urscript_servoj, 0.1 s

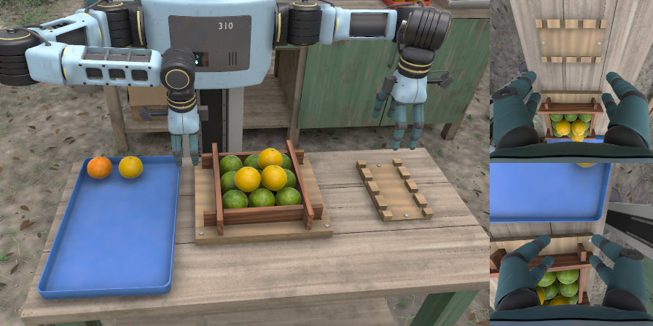R joints 98 35 -94 124 -77 86 88, 319 -65 112, -12 1 -99, -99 0 12, 58, tips 19 -37 131, 19 37 131, -19 37 131, -19 -37 131. L joints 98 86 -78 115 -81 108 30, 379 389 200, 0 0 -100, 100 1 0, 100, tips 19 58 131, 19 -58 131, -19 -58 131, -19 58 131. Torso joints 643. Base. Camera 1055 -17 692, -76 9 -65, 10 99 3
servoj([1.7141, 0.6178, -1.6368, 2.1729, -1.3465, 1.5086, 1.5390]) # right
rq_move(123) # right
set_thumb([0.019, -0.037, 0.131]) # right
set_index([0.019, 0.037, 0.131]) # right
set_middle([-0.019, 0.037, 0.131]) # right
set_ring([-0.019, -0.037, 0.131]) # right
servoj([1.7163, 1.5053, -1.3647, 2.0043, -1.4085, 1.8851, 0.5311]) # left
rq_move(28) # left
set_thumb([0.019, 0.058, 0.131]) # left
set_index([0.019, -0.058, 0.131]) # left
set_middle([-0.019, -0.058, 0.131]) # left
set_ring([-0.019, 0.058, 0.131]) # left
set_torso([0.643])
set_base([0.000, 0.000, 0.0000])

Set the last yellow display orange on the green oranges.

servoj([1.6873, 0.8977, -1.6795, 2.3055, -1.3620, 1.5411, 1.3928]) # right
rq_move(122) # right
set_index([0.019, 0.038, 0.131]) # right
set_middle([-0.019, 0.038, 0.131]) # right
servoj([1.7165, 1.5052, -1.3646, 2.0044, -1.4097, 1.8861, 0.5311]) # left
set_thumb([0.019, 0.057, 0.131]) # left
